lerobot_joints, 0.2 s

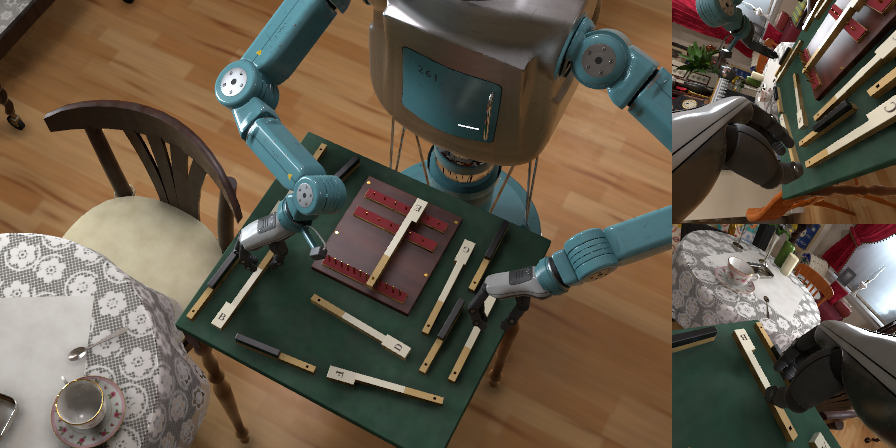R joints 72 19 -71 91 26 -115 117, 567 -159 886, 11 1 -99, 47 -88 5, 22, tips 15 28 124, 21 66 126, 4 65 126. L joints 53 75 -55 120 82 -38 -39, 481 262 915, 41 2 -91, -32 94 -13, 21, tips 15 -29 124, 21 -65 125, 4 -65 125. Torso joints 271. Base. Camera 1136 395 2406, -40 -27 -87, -50 87 -4
{"right_j1.pos": 71.6, "right_j2.pos": 19.4, "right_j3.pos": -70.7, "right_j4.pos": 90.6, "right_j5.pos": 25.6, "right_j6.pos": -115.1, "right_j7.pos": 116.6, "right_grip.pos": 23, "right_thumb_x.pos": 15.2, "right_thumb_y.pos": 28.3, "right_thumb_z.pos": 124.3, "right_index_x.pos": 21.2, "right_index_y.pos": 65.6, "right_index_z.pos": 125.6, "right_middle_x.pos": 3.7, "right_middle_y.pos": 64.9, "right_middle_z.pos": 125.6, "left_j1.pos": 52.5, "left_j2.pos": 75.4, "left_j3.pos": -54.7, "left_j4.pos": 120.4, "left_j5.pos": 81.9, "left_j6.pos": -37.6, "left_j7.pos": -39.2, "left_grip.pos": 22, "left_thumb_x.pos": 15.3, "left_thumb_y.pos": -28.6, "left_thumb_z.pos": 124.2, "left_index_x.pos": 21.1, "left_index_y.pos": -64.6, "left_index_z.pos": 125.0, "left_middle_x.pos": 4.2, "left_middle_y.pos": -65.1, "left_middle_z.pos": 125.3, "t1.pos": 271.2, "forward.pos": 0.0, "left.pos": 0.0, "turn_left.pos": 0.0}

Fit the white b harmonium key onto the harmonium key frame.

{"right_j1.pos": 78.2, "right_j2.pos": 18.0, "right_j3.pos": -78.2, "right_j4.pos": 80.0, "right_j5.pos": 39.2, "right_j6.pos": -115.5, "right_j7.pos": 136.5, "right_grip.pos": 23, "right_thumb_x.pos": 15.4, "right_thumb_y.pos": 28.3, "right_thumb_z.pos": 124.3, "right_index_x.pos": 21.1, "right_index_y.pos": 65.6, "right_index_z.pos": 125.6, "right_middle_x.pos": 3.7, "right_middle_y.pos": 64.9, "right_middle_z.pos": 125.6, "left_j1.pos": 52.5, "left_j2.pos": 75.5, "left_j3.pos": -54.7, "left_j4.pos": 120.4, "left_j5.pos": 82.0, "left_j6.pos": -37.7, "left_j7.pos": -39.2, "left_grip.pos": 23, "left_thumb_x.pos": 15.4, "left_thumb_y.pos": -27.8, "left_thumb_z.pos": 124.1, "left_index_x.pos": 21.1, "left_index_y.pos": -64.9, "left_index_z.pos": 125.1, "left_middle_x.pos": 4.2, "left_middle_y.pos": -65.2, "left_middle_z.pos": 125.2, "t1.pos": 271.0, "forward.pos": 0.0, "left.pos": 0.2, "turn_left.pos": 0.0}
